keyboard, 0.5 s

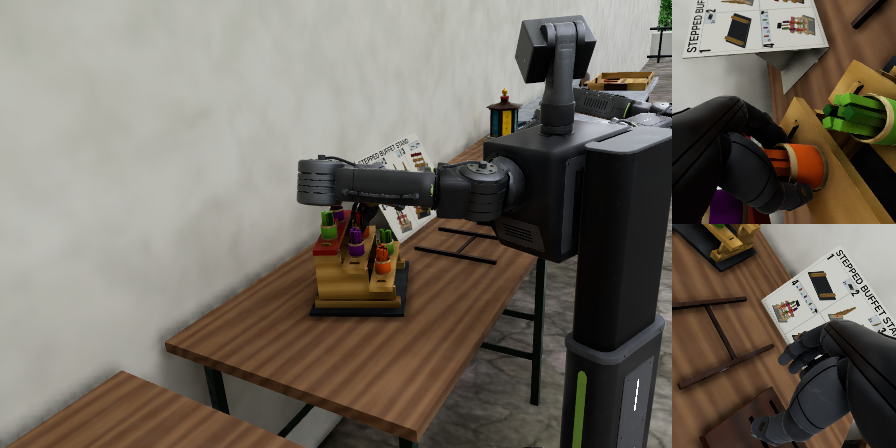R 534 479 1655, 0 100 0, -99 0 15, 54, tips 13 6 104, 18 73 105, 3 73 105, -10 73 102, -24 75 92. L 23 569 1424, -41 91 7, -16 1 -99, 34, tips 14 -14 105, 17 -61 105, 4 -60 105, -10 -55 102, -23 -56 92. Base. Camera 728, -3 36 93, 100 9 0

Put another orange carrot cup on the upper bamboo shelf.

R> d19 f25 w36 e7 x18 thumb 0 7 0 index 0 -6 0 middle 0 -7 0 ring 0 -10 0 little 0 -11 -1 L> a1 r2 z4 thumb -1 16 3 index 0 -11 2 middle -1 -8 2 ring 0 -2 0 little 0 -2 0
